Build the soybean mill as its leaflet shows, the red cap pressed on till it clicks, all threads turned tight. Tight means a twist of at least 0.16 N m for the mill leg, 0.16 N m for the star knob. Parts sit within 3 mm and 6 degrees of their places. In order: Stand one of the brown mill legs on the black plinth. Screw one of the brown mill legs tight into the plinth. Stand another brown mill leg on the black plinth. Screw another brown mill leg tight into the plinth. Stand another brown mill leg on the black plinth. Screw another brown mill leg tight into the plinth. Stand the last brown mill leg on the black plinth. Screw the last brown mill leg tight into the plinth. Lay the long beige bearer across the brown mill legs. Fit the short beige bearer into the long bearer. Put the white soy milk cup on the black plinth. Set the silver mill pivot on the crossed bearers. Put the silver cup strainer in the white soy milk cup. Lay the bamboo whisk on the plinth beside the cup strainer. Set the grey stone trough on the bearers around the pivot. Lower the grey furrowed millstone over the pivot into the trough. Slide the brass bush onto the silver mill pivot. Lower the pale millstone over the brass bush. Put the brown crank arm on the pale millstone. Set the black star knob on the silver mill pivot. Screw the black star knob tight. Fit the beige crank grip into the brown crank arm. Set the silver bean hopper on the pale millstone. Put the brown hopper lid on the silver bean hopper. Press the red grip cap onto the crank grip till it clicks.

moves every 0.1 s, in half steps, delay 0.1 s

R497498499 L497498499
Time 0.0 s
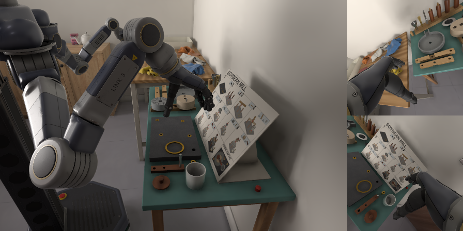C531 R508571376500600500591500542096t515488623i521606624m504606625r487607622l472604602e446572323 L443588565500600500409500458096t515512623i521394624m504394625r487393622l472396602e363587537

Lm500502500
Li498500500m500519499r500511501l500502501
Li496500500m500544485r500542494l502524507
Li495500500m502556462r502564467l506554496
Lm502543456r503553448l507562468
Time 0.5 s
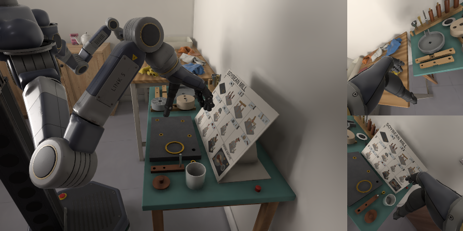C531 R508571376500600500591500542096t515488623i521606624m504606625r487607622l472604602e446572323 L443588565500600500409500458087t515512623i518395624m504426618r487420621l473409608e363586537

Li498500500m502519467r502525452l504540454
Lm501505486
Lm500501493l501500485
Lt500499500i499501500m500500495r500500497l501500494
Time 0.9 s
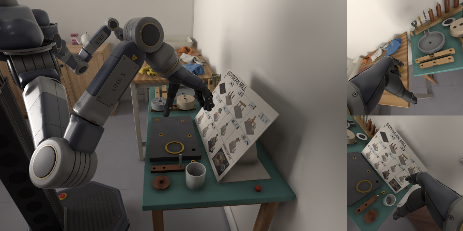C531 R508571376500600500591500542096t515488623i521606624m504606625r487607622l472604602e446572323 L443588565500600500409500458072t515512623i516395624m506456578r490460568l478461564e363586537

R503494492500494500500 L505508496500502500500t500495501i499504501l501500496
R508484479500486500500 L512520488500506500500
R516472462500476500500 L523536479500512500500t500494502i500506502
R526462449500464500500 L535548471500516500500t500498501i500503501
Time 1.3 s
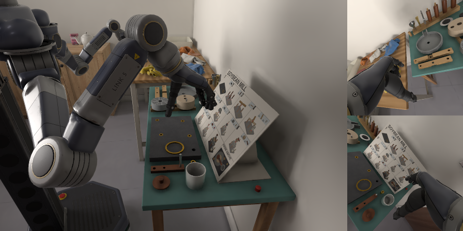C531 R510568373499600500587501549096t515488623i521606624m504606625r487607622l472604602e446571323 L445591564500600500408500461066t515508624i515398625m506456574r490460566l479461560e363588537

R532454438500456500500 L544560465500520500500
R535448430502452499500 L549568461502522499500
R533452435501454497500e519436494 L550574459499524498500
R527460447499460498500e514426492 L548576459499524498500
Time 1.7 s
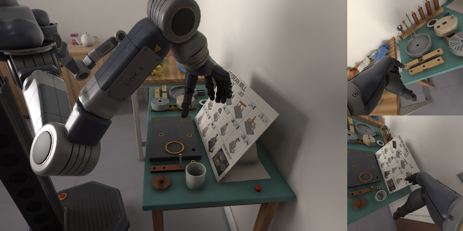C531 R517558359499600501566500575096t515488623i521606624m504606625r487607622l472604602e450562322 L455605556499600500403500476062t515506625i515403626m506456574r490460566l479461560e366593532

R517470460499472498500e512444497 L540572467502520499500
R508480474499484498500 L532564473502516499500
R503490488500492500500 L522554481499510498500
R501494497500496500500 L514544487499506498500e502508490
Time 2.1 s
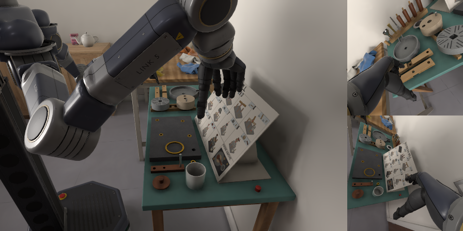C531 R521553352500600501551499586096t515488623i521606624m504606625r487607622l472604602e452551321 L464621549500600500401500490062t515506625i515403626m506456574r490460566l479461560e370598527

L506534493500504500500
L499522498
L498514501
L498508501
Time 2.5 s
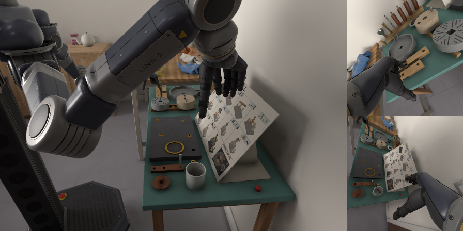C531 R522552352500600501550500587096t515488623i521606624m504606625r487607622l472604602e453550321 L466627548499600500400499492062t515506625i515403626m506456574r490460566l479461560e370599526

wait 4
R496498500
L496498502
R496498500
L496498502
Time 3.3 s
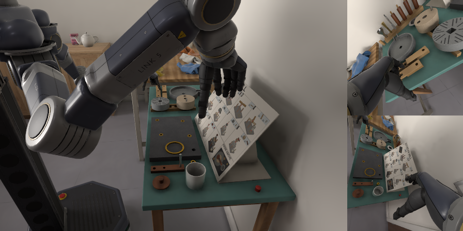C531 R521552351500600501550500587096t515488623i521606624m504606625r487607622l472604602e453550321 L466628548499600500400500492062t515506625i515403626m506456574r490460566l479461560e370600525

hold
hold
L496500502
L495500504
L491502510
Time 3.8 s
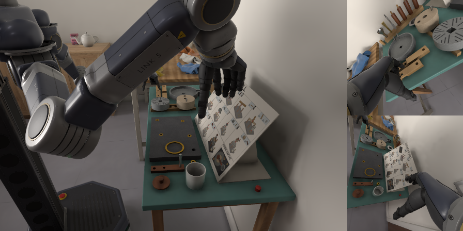C531 R521552351500600501550500587096t515488623i521606624m504606625r487607622l472604602e453550321 L465628548500600500400500492062t515506625i515403626m506456574r490460566l479461560e369600525

L488504516
L484506524
L483510527
L485514522
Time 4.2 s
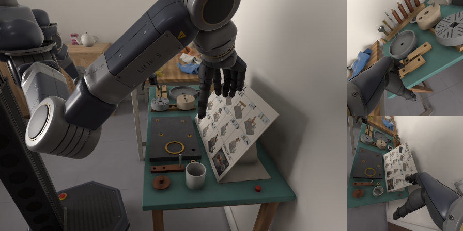C531 R521552351500600501550500587096t515488623i521606624m504606625r487607622l472604602e453550321 L463629552500600500400500492062t515506625i515403626m506456574r490460566l479461560e368600525

L490518513
L495516504
L498510501
Li500498499
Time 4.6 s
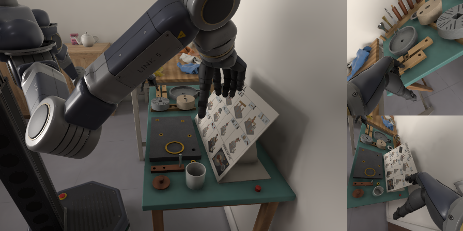C531 R521552351500600501550500587096t515488623i521606624m504606625r487607622l472604602e453550321 L461633555500600500400500492062t515506625i515402626m506456574r490460566l479461560e367601524

hold
hold
L496502500i501498499
L493502499i501497498
L488502499i501497498
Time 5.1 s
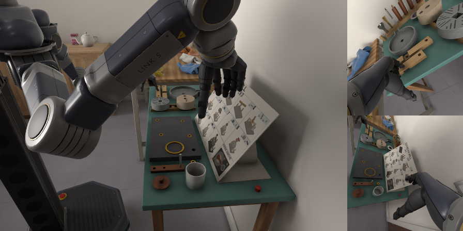C531 R521552351500600501550500587096t515488623i521606624m504606625r487607622l472604602e453550321 L461633555500600500400500492062t515506625i515402626m506456574r490460566l479461560e367601524

L484502498i500496497
L479500498i500494497
L478500499i500494496
L480500500
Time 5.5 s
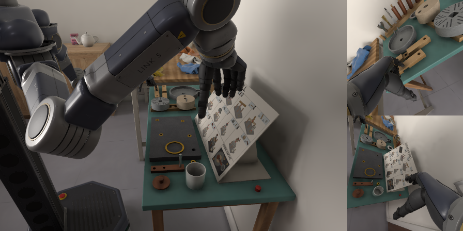C531 R521552351500600501550500587096t515488623i521606624m504606625r487607622l472604602e453550321 L458633554500600500400500492065t515506625i515398624m506456574r490460566l479461560e365602523

L483500501i500502502
L488498499i500506503
L493498499i500508504
Li500508503
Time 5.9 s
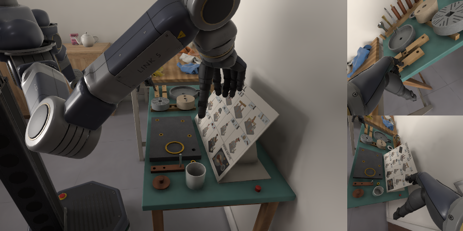C531 R521552351500600501550500587096t515488623i521606624m504606625r487607622l472604602e453550321 L455633554500600500400500492065t515506625i515397624m506456574r490460566l479461560e363603521

L496502502
Li500506502
hold
Li500506501
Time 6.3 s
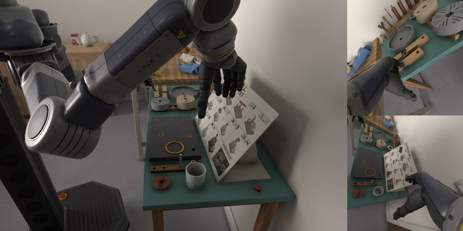C531 R521552351500600501550500587096t515488623i521606624m504606625r487607622l472604602e453550321 L455633554500600500400500492063t515506625i515400626m506456574r490460566l479461560e363603521

hold
hold
Li500501499
Li500498498
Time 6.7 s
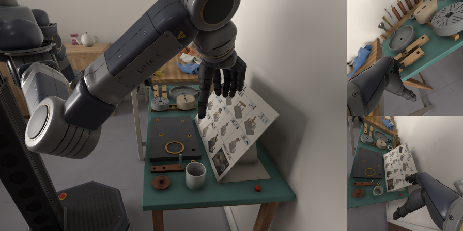C531 R521552351500600501550499587096t515488623i521606624m504606625r487607622l472604602e453550321 L455633554501600500400501492060t515506625i515406627m506456574r490460566l479461560e363603521

Li500496498
L498504501i500495497
L501500502i499497498
L507492501
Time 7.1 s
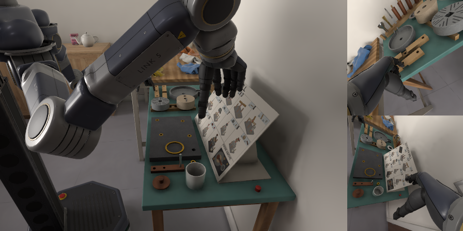C531 R521553351500600501550500587096t515488623i521606624m504606625r487607622l472604602e453550321 L455633554500600500400500492063t515506625i515400624m506456574r490460566l479461560e363603521

L516486502
L525484502500500504500i501501502
L529488502500500511500i501501502
L529492501499500513500e536466532
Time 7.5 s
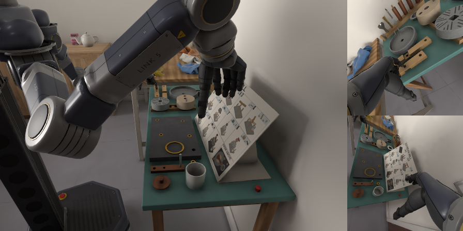C531 R521552351500600501550500587096t515488623i521606624m504606625r487607622l472604602e453550321 L460630555497600500400497492064t515506625i515399625m506456574r490460566l479461560e366601524

L522494501499500512500
L516494502499500507500
L513494501500500504500
L509496500500500504500
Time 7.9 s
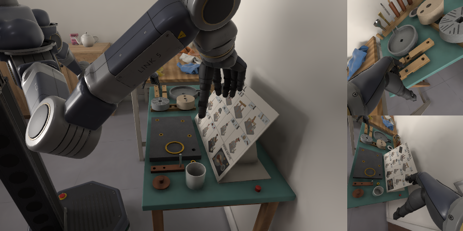C531 R521552351500600500550500587096t515488623i521606624m504606625r487607622l472604602e453550321 L464629555489599499401489492063t515506625i515400626m506456574r490460566l479461560e373595530

hold
hold
hold
hold
L498502501
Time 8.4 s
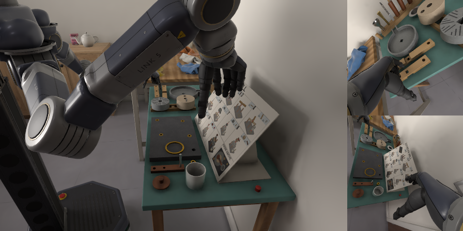C531 R521552351500600501550500587096t515488623i521606624m504606625r487607622l472604602e453550321 L465629555487599499401487492063t515506625i515400626m506456574r490460566l479461560e375593531

L498508501
L497512499
L497516499
L497520499
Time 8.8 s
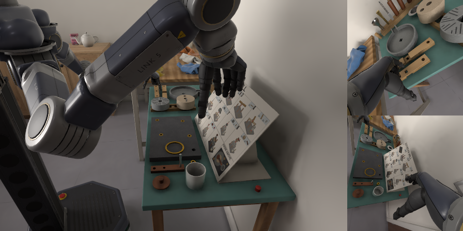C531 R521552351500600501550500587096t515488623i521606624m504606625r487607622l472604602e453550321 L465631555487599499401487492063t515506625i515400626m506456574r490460566l479461560e375594530

L497518499
L498512501
L496506500
L491502500
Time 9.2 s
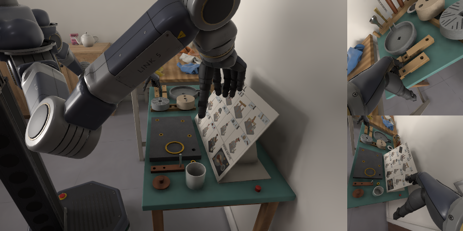C531 R521552351500600501550500587096t515488623i521606624m504606625r487607622l472604602e453550321 L465635555487599499401487492063t515506625i515400626m506456574r490460566l479461560e375595529

L487500499
L485498500
L482498499
L482500499
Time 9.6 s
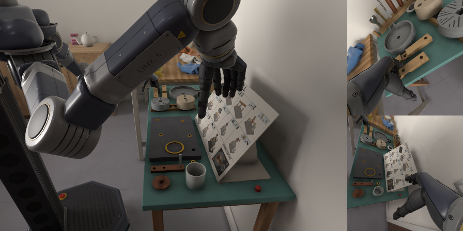C531 R521552351500600501550500587096t515488623i521606624m504606625r487607622l472604602e453550321 L463635555487599499401487492063t515506625i515400626m506456574r490460566l479461560e373596528

L487500499
L491498500
hold
hold
